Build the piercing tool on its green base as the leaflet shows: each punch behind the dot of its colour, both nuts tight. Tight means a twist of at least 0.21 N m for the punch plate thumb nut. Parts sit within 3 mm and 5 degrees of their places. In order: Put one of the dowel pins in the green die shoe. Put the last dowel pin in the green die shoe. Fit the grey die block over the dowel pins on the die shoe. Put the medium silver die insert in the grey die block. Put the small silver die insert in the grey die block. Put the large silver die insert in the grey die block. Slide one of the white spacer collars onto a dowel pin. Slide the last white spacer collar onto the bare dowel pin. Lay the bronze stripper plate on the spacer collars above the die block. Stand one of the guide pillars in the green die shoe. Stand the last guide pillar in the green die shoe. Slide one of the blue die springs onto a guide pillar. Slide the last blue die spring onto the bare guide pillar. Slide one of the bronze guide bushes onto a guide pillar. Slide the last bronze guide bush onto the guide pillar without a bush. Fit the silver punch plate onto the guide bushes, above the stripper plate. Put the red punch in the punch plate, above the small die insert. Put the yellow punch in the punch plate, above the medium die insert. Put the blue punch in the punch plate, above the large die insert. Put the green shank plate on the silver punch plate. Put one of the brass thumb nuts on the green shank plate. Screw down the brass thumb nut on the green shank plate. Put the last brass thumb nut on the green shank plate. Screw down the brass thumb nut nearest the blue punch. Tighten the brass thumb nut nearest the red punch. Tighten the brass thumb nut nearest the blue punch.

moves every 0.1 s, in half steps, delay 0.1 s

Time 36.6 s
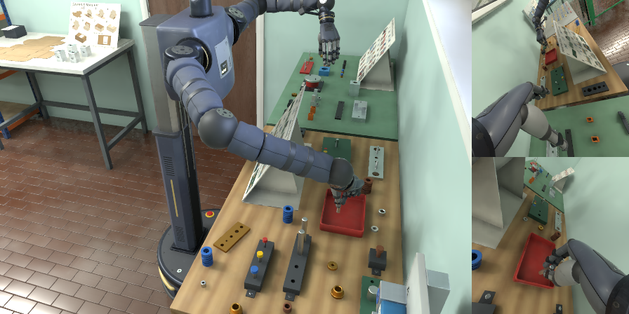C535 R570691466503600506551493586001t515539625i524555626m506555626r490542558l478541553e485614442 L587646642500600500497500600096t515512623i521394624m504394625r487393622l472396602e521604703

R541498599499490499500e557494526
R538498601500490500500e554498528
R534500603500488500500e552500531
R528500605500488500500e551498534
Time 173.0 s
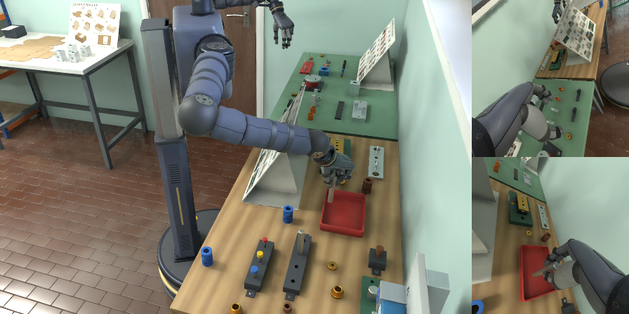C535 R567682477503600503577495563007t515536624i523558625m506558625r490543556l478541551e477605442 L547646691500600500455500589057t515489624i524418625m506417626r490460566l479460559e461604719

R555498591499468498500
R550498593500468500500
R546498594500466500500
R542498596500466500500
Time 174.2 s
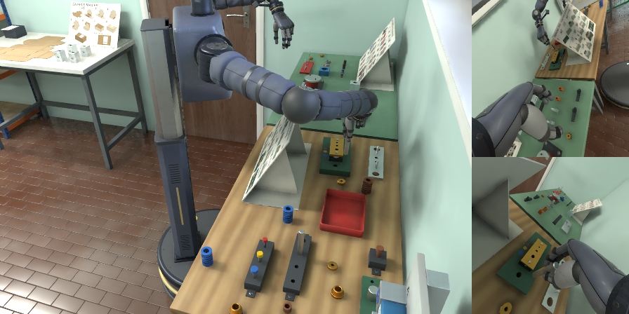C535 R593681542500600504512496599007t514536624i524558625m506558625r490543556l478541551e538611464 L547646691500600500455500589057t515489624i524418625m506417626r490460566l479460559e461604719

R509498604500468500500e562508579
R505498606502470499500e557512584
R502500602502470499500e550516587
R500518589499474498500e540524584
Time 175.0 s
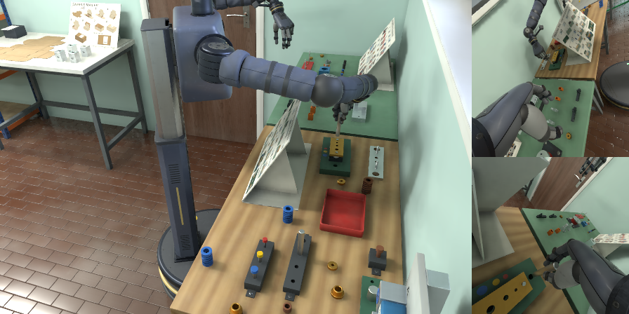C535 R595688581498600504473496596007t514536624i524558625m506558625r490543556l478541551e559618498 L547646691500600500455500589057t515489624i524418625m506417626r490460566l479460559e461604719

R499506498
hold
hold
hold
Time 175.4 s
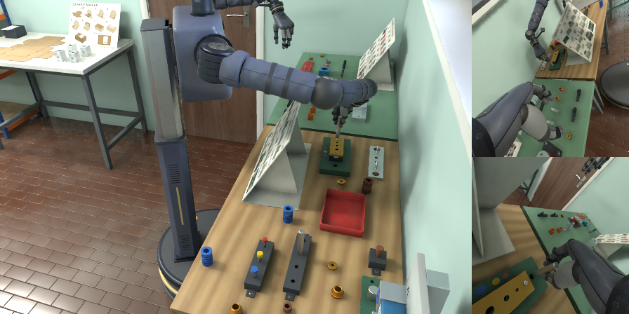C535 R595691581499600505472495596007t514536624i524558625m506558625r490543556l478541551e559620499 L547646691500600500455500589057t515489624i524418625m506417626r490460566l479460559e461604719

hold
R499498498
hold
hold
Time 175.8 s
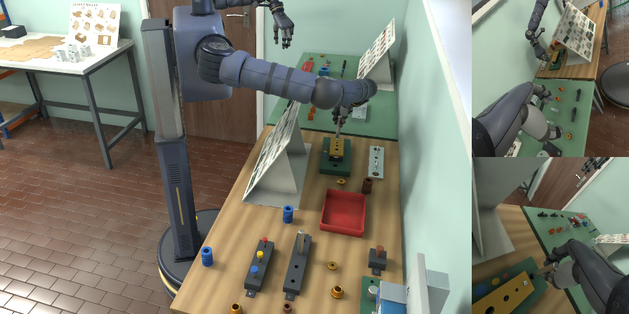C535 R595691581499600505472495596007t514536624i524558625m506558625r490543556l478541551e559620498 L547646691500600500455500589057t515489624i524418625m506417626r490460566l479460559e461604719

R499506498t502516494
R500512494
R500512494
R501508497
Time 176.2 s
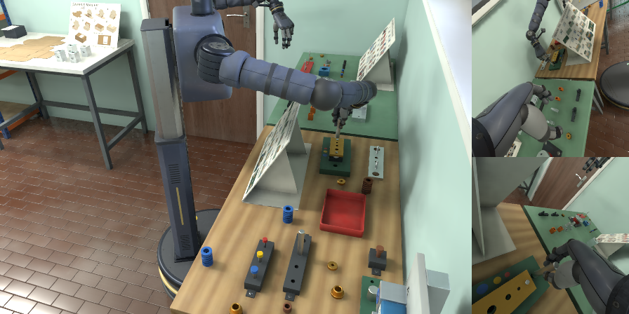C535 R595693580499600504472495596007t515536624i524558625m506558625r490543556l478541551e558621498 L547646691500600500455500589057t515489624i524418625m506417626r490460566l479460559e461604719

R500508500
R498508501
hold
hold
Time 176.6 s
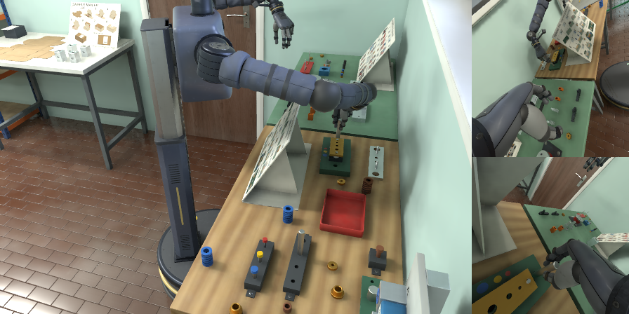C535 R596694580499600505472495596007t515536624i524558625m506558625r490543556l478541551e558622498 L547646691500600500455500589057t515489624i524418625m506417626r490460566l479460559e461604719

hold
R500498500
R500494500
R500492500
R500494500
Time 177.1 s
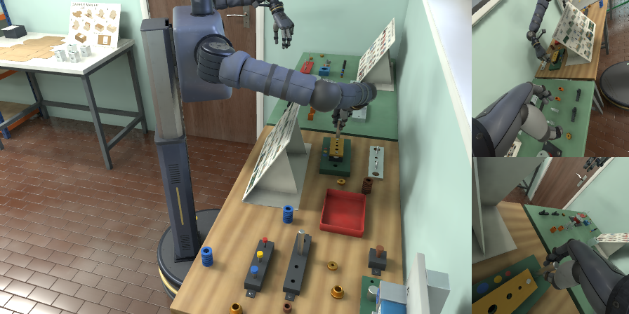C535 R596694580499600504472495596007t515536624i524558625m506558625r490543556l478541551e558622498 L547646691500600500455500589057t515489624i524418625m506417626r490460566l479460559e461604719

R500500500
R500504500
R500506500
R500506500
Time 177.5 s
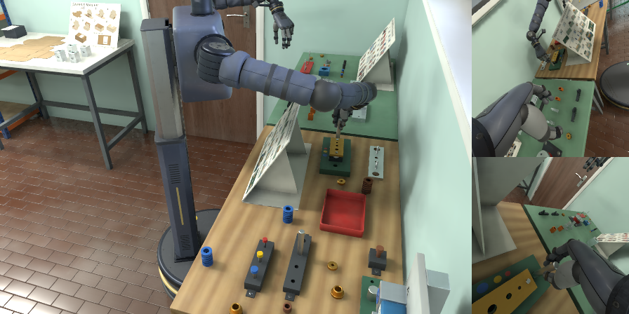C535 R596694580499600505472495596007t515536624i524558625m506558625r490543556l478541551e558622499 L547646691500600500455500589057t515489624i524418625m506417626r490460566l479460559e461604719

hold
hold
hold
R499504503497502499500
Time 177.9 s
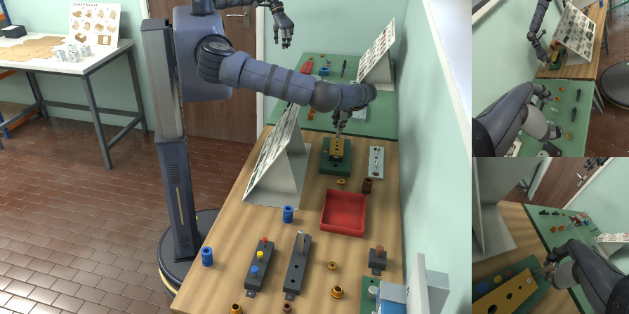C535 R596695580499600505472495596007t515536624i524558625m506558625r490543556l478541551e558622499 L547646691500600500455500589057t515489624i524418625m506417626r490460566l479460559e461604719

R499512503495502497500
R499514503
R498514501t502512496i498493497m500494497
Rt501504499i499498499m500498499
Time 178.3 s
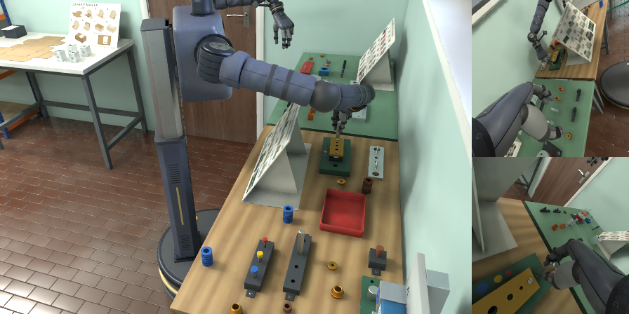C535 R595698580500600502473498596007t515536624i524558625m506558625r490543556l478541551e558623500 L547646691500600500455500589057t515489624i524418625m506417626r490460566l479460559e461604719

R499502498t500499500i500501500m500501500
Rt500498500i500502500m500502500
Rt500497500i500503500m500503500
Rt500496500i500504500m500504500
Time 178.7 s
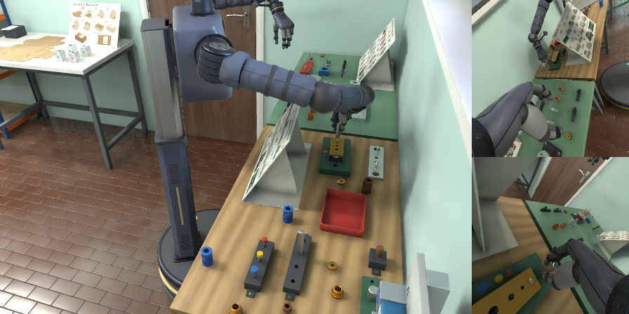C535 R595698580500600502473498596011t515534624i524560625m506560625r490543556l478541551e558624500 L547646691500600500455500589057t515489624i524418625m506417626r490460566l479460559e461604719

R500500500t500493500i500507500m500507500r500498504l500500503
Ri500505500m500505500l500499503
Rr500498507l501498506
Rr500500504l500499504
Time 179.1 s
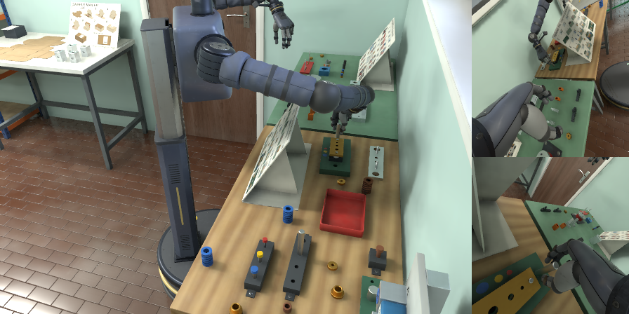C535 R595698580500600502473498596023t515528624i524566625m506566625r490542559l478541553e558624500 L547646691500600500455500589057t515489624i524418625m506417626r490460566l479460559e461604719

Rr500500504l500500503
Rr500500502l500500502
Rr500500502
Rr500500502
Rl501500501
R500496500r500499501
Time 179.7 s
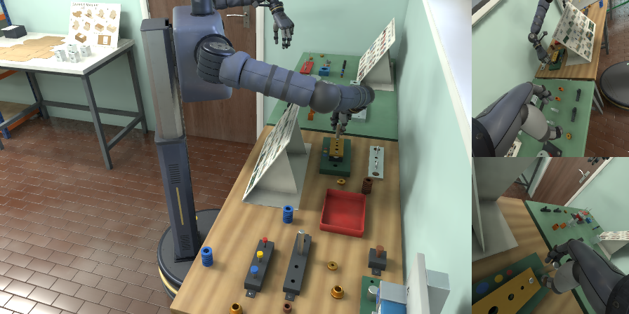C535 R595698580500600502473498596025t515527624i524567625m506567625r490541565l478540558e558624500 L547646691500600500455500589057t515489624i524418625m506417626r490460566l479460559e461604719

R500478500
R499456498t500498500i500503500m500502500l500499501e503472489
R501434489500502500500e501456479
R499424473500508500500e493452460
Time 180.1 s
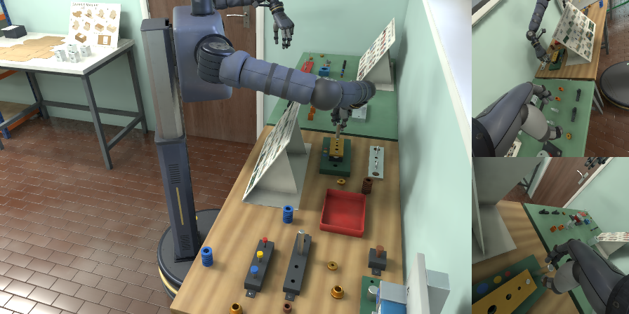C535 R595692580500600502473498596027t515526624i524568625m506568625r490540566l479539559e559621499 L547646691500600500455500589057t515489624i524418625m506417626r490460566l479460559e461604719

R497444440500516500500e479462435
R495474409501524502500e461474414
R495490394501528502500e452484411
R495494394501528502500e445490415
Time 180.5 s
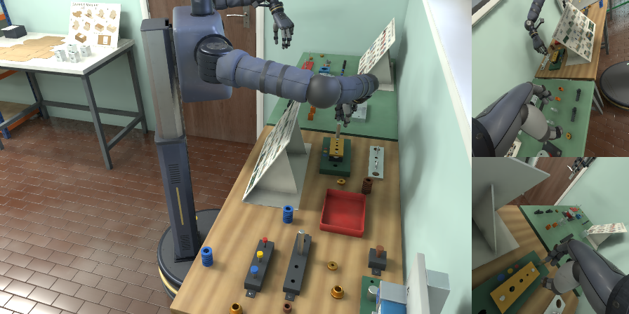C535 R595682565500600503487497599030t514525624i524570625m506569625r490540566l479539560e554612485 L547646691500600500455500589057t515489624i524418625m506417626r490460566l479460559e461604719

R492498398500528500500e440488421
R488498399500528500500e435488424
R485496397500530500500e433490431
R483496396500530500500e426490434
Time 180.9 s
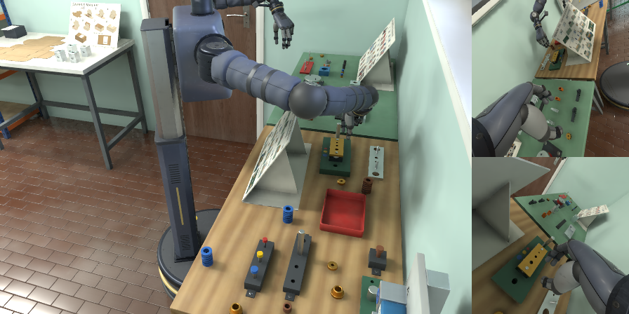C535 R593681542501600503509497600030t514525624i524570625m506569625r490540566l479539560e541609467 L547646691500600500455500589057t515489624i524418625m506417626r490460566l479460559e461604719

R479496397501530502500
R475496399501530502500
R473496399500528500500
R469496401500528500500
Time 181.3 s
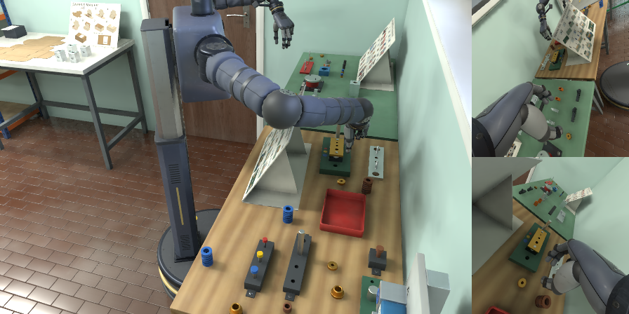C535 R588680519501600503532496595030t514525624i524570625m506569625r490540566l479539560e523608453 L547646691500600500455500589057t515489624i524418625m506417626r490460566l479460559e461604719

R466496402500530500500
R462498403500530500500
R458498404500530500500
R457496407500530500500
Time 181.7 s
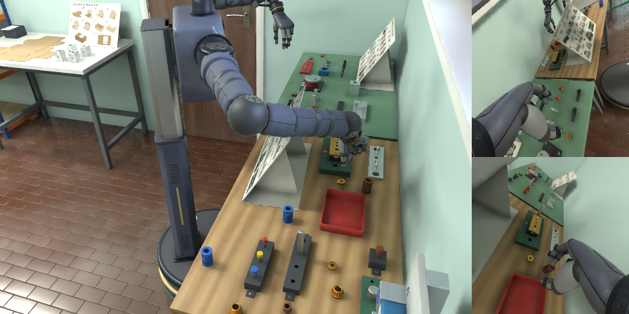C535 R580679498502600503553496585030t514525624i524570625m506569625r490540566l479539560e503607445 L547646691500600500455500589057t515489624i524418625m506417626r490460566l479460559e461604719

R453496408500530500500
R451496409500530500500e410500494 Le502500499
R447496410500530500500e410502500
R444496413501530502500e413500505
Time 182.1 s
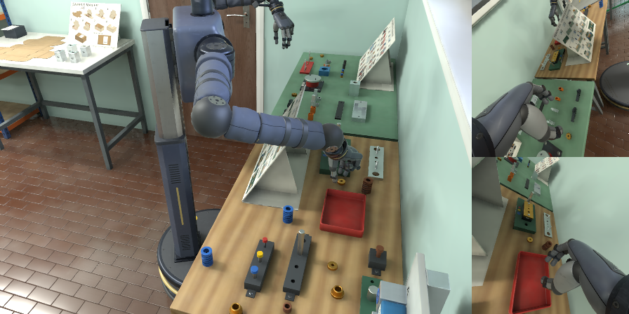C535 R570678477504600503571495570030t514525624i524570625m506569625r490540566l479539560e482606442 L547646691500600500455500589057t515489624i524418625m506417626r490460566l479460559e461604719

R440496414501528502500
R441496416500528500500
R437498417498530501500
R433498419498528501500
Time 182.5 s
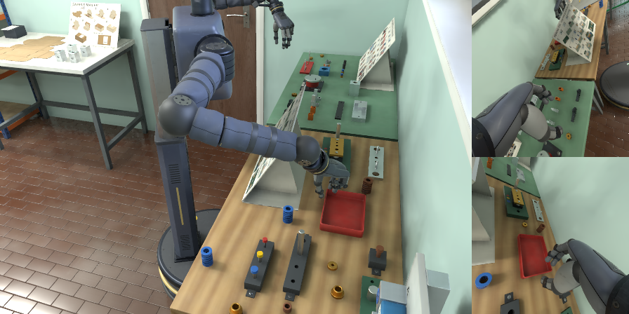C535 R557678458504600503585495553030t514525624i524570625m506569625r490540566l479539560e463605444 L547646691500600500455500589057t515489624i524418625m506417626r490460566l479460559e461604719

R432496421500528500500
R433500425500528500500
R441520435500524500500
R454538450500518500500
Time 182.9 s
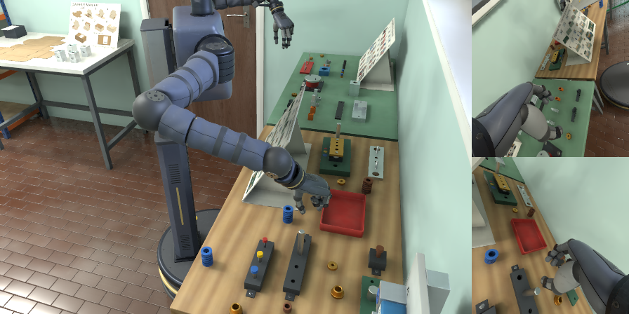C535 R542678441505600501594495534030t514525624i524570625m506569625r490540566l479539560e448604449 L547646691500600500455500589057t515489624i524418625m506417626r490460566l479460559e461604719

R476544472500510500500
R492538490
R499522498
hold
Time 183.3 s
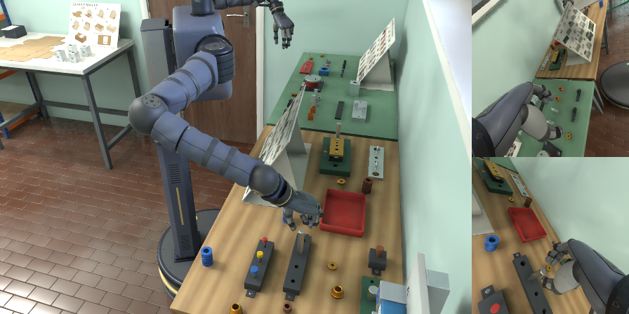C535 R537686436505600502596495528030t514525624i524570625m506569625r490540566l479539560e444608451 L547646691500600500455500589057t515489624i524418625m506417626r490460566l479460559e461604719

hold
hold
R500500500
hold
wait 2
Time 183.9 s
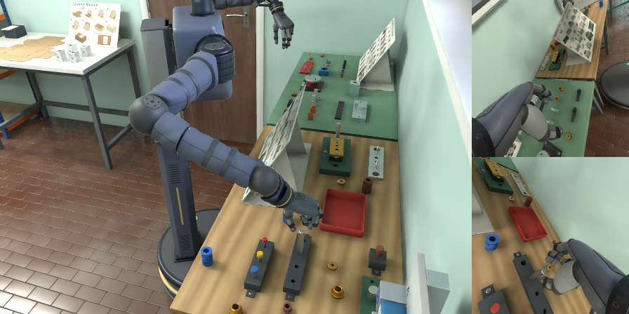C535 R537687436505600501596495528030t514525624i524570625m506569625r490540566l479539560e445608451 L547646691500600500455500589057t515489624i524418625m506417626r490460566l479460559e461604719

R500516500
R502532499
R502542499
R500546500
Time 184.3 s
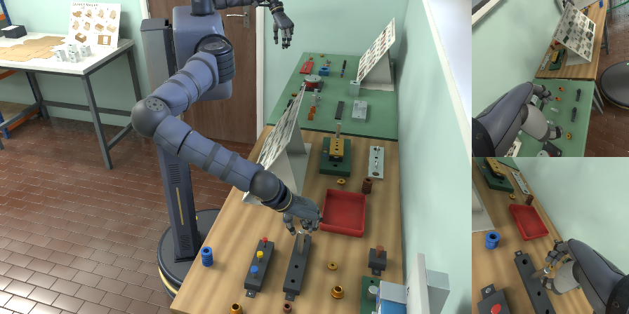C535 R537691436505600501596495528030t514525624i524570625m506569625r490540566l479539560e446609451 L547646691500600500455500589057t515489624i524418625m506417626r490460566l479460559e461604719

R500538500
R500526500
R500514500
hold
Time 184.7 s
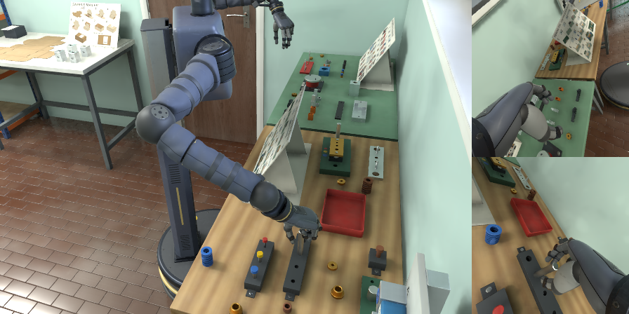C535 R537698436505600501596495528030t514525624i524570625m506569625r490540566l479539560e448613450 L547646691500600500455500589057t515489624i524418625m506417626r490460566l479460559e461604719

hold
Rt501505500i500496500m500496500
Rt501506500m500495500
Ri500496500m500495500
Rt500505500i500496500m500495500
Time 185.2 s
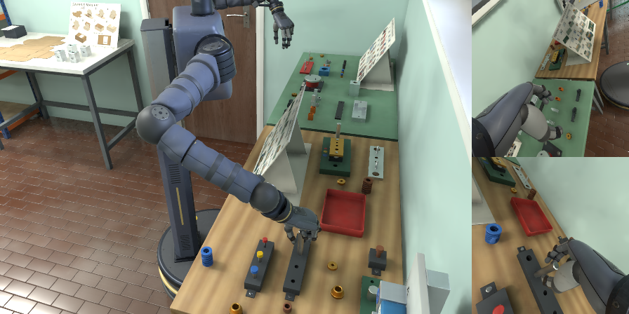C535 R537699436505600501596495528021t515529624i524566625m506565625r490540566l479539560e448614450 L547646691500600500455500589057t515489624i524418625m506417626r490460566l479460559e461604719

Rt500504500i500496500m500495500
Rt500504500i500496500m500495500
Rt500504500i500495500m500495500
Rt500505500i500495500m500495500
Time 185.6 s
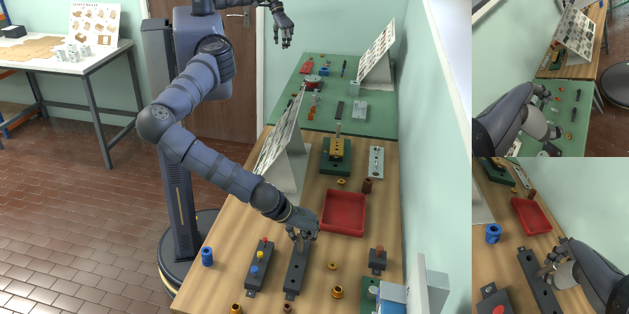C535 R537699436505600501596495528012t515533625i524562625m506560625r490540566l479539560e448614450 L547646691500600500455500589057t515489624i524418625m506417626r490460566l479460559e461604719

Rt500499500i500495500m500500499
Rt500502499i499499500m500498499
Rt500509497i499498499m500496498r500500499l500501499
Rt501516495i499496498m500493498r500500497l501500497
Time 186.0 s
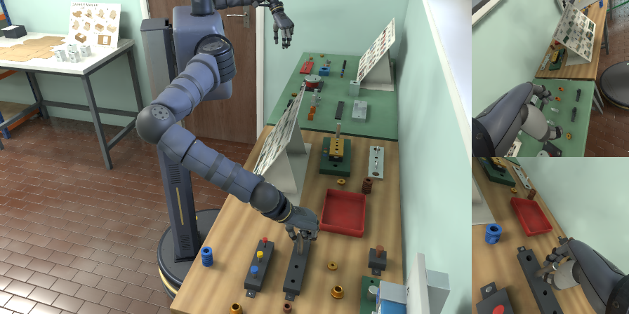C535 R537699436505600501596495528010t515533625i524559626m506558625r490540566l479539560e448614450 L547646691500600500455500589057t515489624i524418625m506417626r490460566l479460559e461604719

Rt501514496i499495498
Rm500493497r500500497l501501497
Rr500500497l501500497
Rl501500498
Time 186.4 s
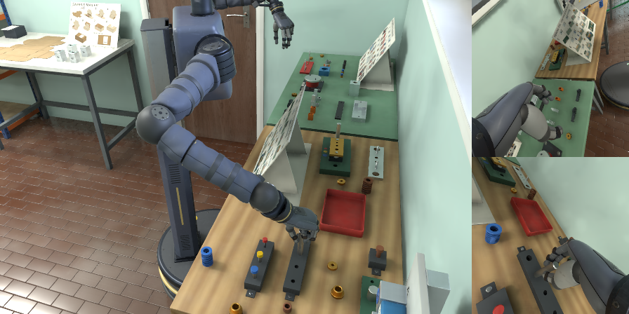C535 R537699436505600501596495528008t516536624i524559625m506558626r490540562l479540556e448614450 L547646691500600500455500589057t515489624i524418625m506417626r490460566l479460559e461604719

Rr500500497l500500498
R500496500
R500478500r500501497l500500498
R501458502
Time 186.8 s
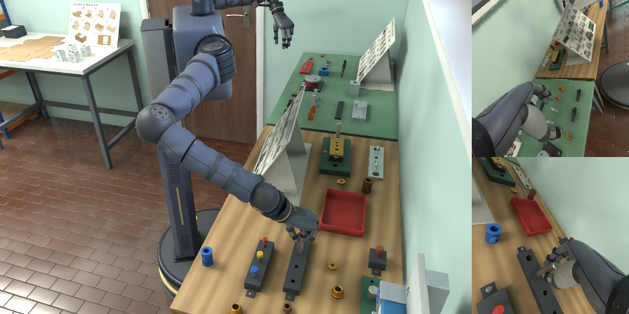C535 R537698436505600501596495528008t516536624i524559625m507558626r490540559l479540554e448614450 L547646691500600500455500589057t515489624i524418625m506417626r490460566l479460559e461604719

R499454503i499494498r500501498l500501498
R499458503t501514496m499492497
R500474500t501515494i498493497m499492496r499501499
Rt501517494i498492497m499491496l500501499
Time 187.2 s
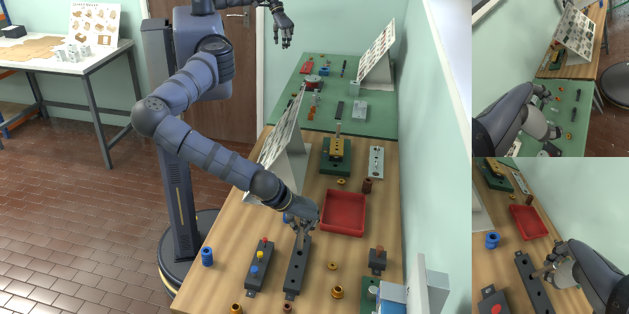C535 R537689436505600501596495528007t516536624i524559625m506558626r490541557l479540552e445609451 L547646691500600500455500589057t515489624i524418625m506417626r490460566l479460559e461604719

Rr499501499
Rr500501499l500501499
R501496502r500502499
R504478505
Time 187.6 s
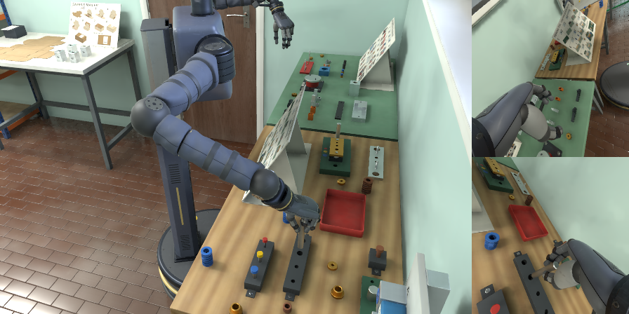C535 R537689436505600501596495528007t516536624i524559625m506557625r490542556l478542551e445609451 L547646691500600500455500589057t515489624i524418625m506417626r490460566l479460559e461604719

R512462511500496500500
R537466528500484500500
R559478546500472500500
R573490556500466500500
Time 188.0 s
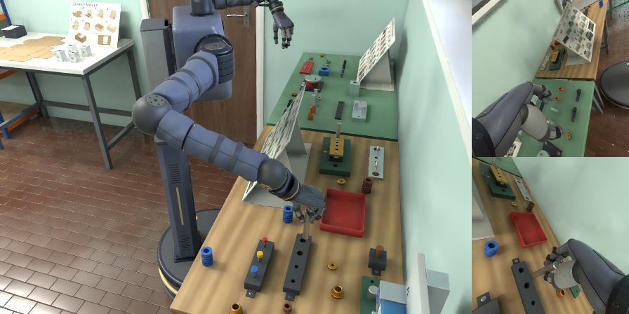C535 R541683439505600502594495533007t516536624i524559625m506557625r490543556l478542551e447607450 L547646691500600500455500589057t515489624i524418625m506417626r490460566l479460559e461604719

R575496562500466500500
R572498565500466500500
R564498567500466500500
R560498569500464500500
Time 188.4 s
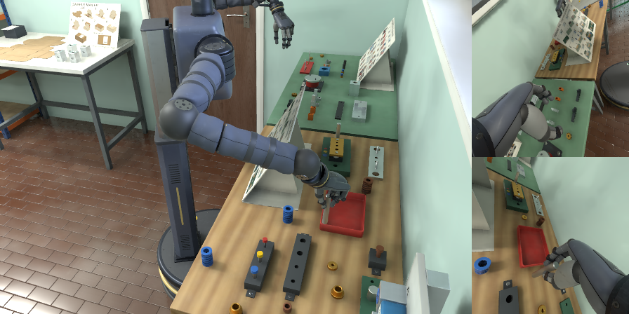C535 R559682454504600503581495559007t516536624i524559625m506557625r490543556l478542551e463608444 L547646691500600500455500589057t515489624i524418625m506417626r490460566l479460559e461604719

R557498570500464500500
R553498573500466500500
R550498574500466500500
R544498576500466500500
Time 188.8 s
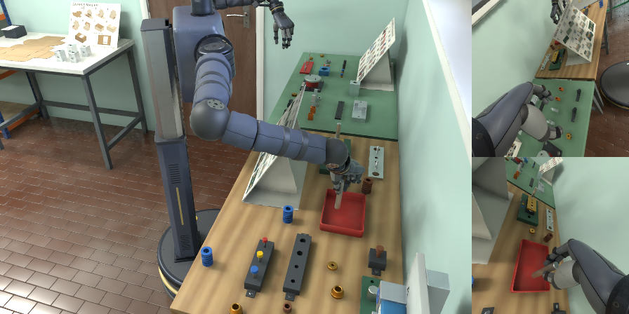C535 R571682470503600503562496578007t516536624i524559625m506557625r490543556l478542551e481608442 L547646691500600500455500589057t515489624i524418625m506417626r490460566l479460559e461604719

R541498579499466498500
R535498581499466498500t500516494
R531498582500466500500
R527498584500464500500
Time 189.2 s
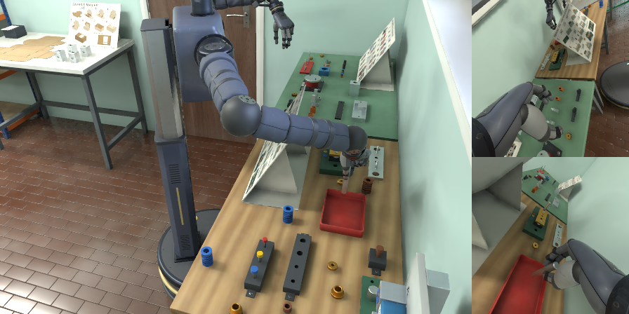C535 R580682488502600503540496592007t516536624i524559625m506557625r490543556l478542551e499607444 L547646691500600500455500589057t515489624i524418625m506417626r490460566l479460559e461604719

R524498585502464499500e578492525
R520498588502466499500e576490528
R517496589499466498500
R511498591500466500500
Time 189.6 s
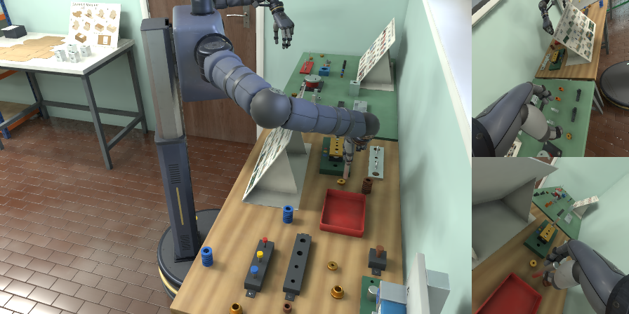C535 R584682504501600504517495598007t515536624i524559625m506557625r490543556l478542551e516605450 L547646691500600500455500589057t515489624i524418625m506417626r490460566l479460559e461604719

R506498595500466500500
R502498596500466500500e569498545
R499502593500466500500e567498552
R500520582502470499500e559508550
